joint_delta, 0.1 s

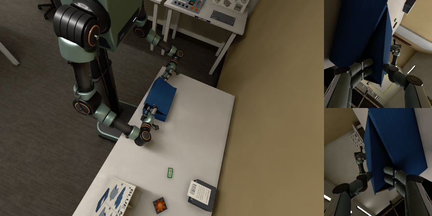R joints -8 14 75 88 -92 94, 312 -120 918, -8 96 -26, -45 -27 -85, 25, tips 0 -21 144, 12 21 146, -12 22 146. L joints -5 14 72 86 -96 93, 319 120 919, -14 -96 -26, 44 -30 85, 22, tips 0 20 144, 12 -20 145, -12 -20 145. Torso joints 892. Base. Camera 402 -589 1753, -3 51 -86, 95 29 14

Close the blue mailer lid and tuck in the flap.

R500499499499500497501t500500501i500500500m500501501 L498499501498503497502t500501500i500498501m500499501 B500500500
